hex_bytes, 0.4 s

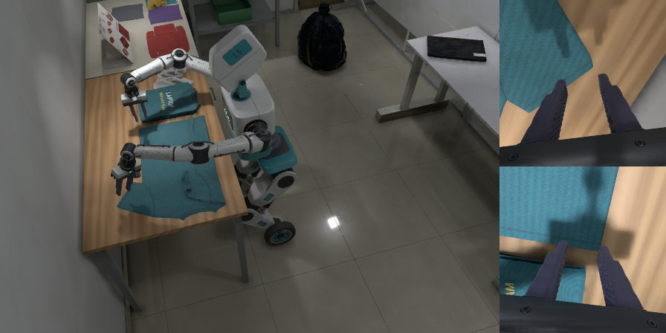R -678 1479 1677, 0 100 1, -97 1 -25, 42. L -673 1478 1170, -36 93 -8, -62 -30 -73, 44. Base. Camera 1580, -4 75 66, 100 5 0

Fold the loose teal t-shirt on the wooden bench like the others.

7CC85788A806805805B5D7ED8408A67B67B547EB5C800800800
